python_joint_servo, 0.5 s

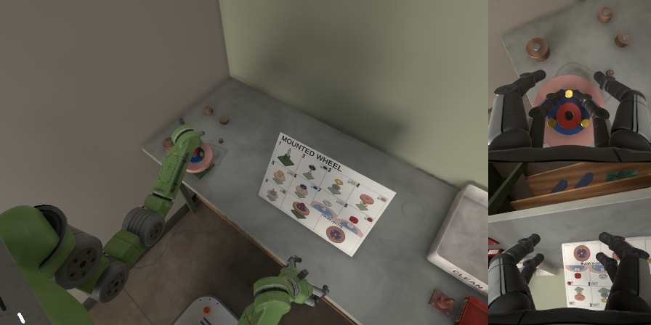R joints -6 -48 63 105 135 106 69, 453 -209 121, 54 -14 -83, 18 98 -5, 90, tips 19 -53 146, 18 53 146, -18 53 147, -18 -53 147. L joints 18 -4 66 48 5 -97 159, 590 474 135, 31 53 -79, 87 -50 0, 73, tips 18 44 146, 18 -45 147, -18 -13 150, -18 12 149. Torso joints 738. Base. Camera 242 -231 1017, 38 42 -82, 65 -75 -8
right.servo_j([-0.097, -0.834, 1.100, 1.827, 2.363, 1.853, 1.199])
right.gripper.move(0.090)
right.move_thumb(0.019, -0.053, 0.146)
right.move_index(0.018, 0.053, 0.146)
right.move_middle(-0.018, 0.053, 0.147)
right.move_ring(-0.018, -0.053, 0.147)
left.servo_j([0.319, -0.063, 1.155, 0.836, 0.088, -1.695, 2.776])
left.gripper.move(0.073)
left.move_thumb(0.018, 0.044, 0.146)
left.move_index(0.018, -0.045, 0.147)
left.move_middle(-0.018, -0.013, 0.150)
left.move_ring(-0.018, 0.012, 0.149)
torso.move(0.738)
base.move(0.000, 0.000, 0.000)

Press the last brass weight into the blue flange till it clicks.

right.move_index(0.018, 0.054, 0.146)
right.move_middle(-0.018, 0.054, 0.146)
left.servo_j([0.318, -0.062, 1.155, 0.835, 0.088, -1.696, 2.777])
left.gripper.move(0.072)
left.move_middle(-0.018, -0.024, 0.148)
left.move_ring(-0.018, 0.023, 0.149)
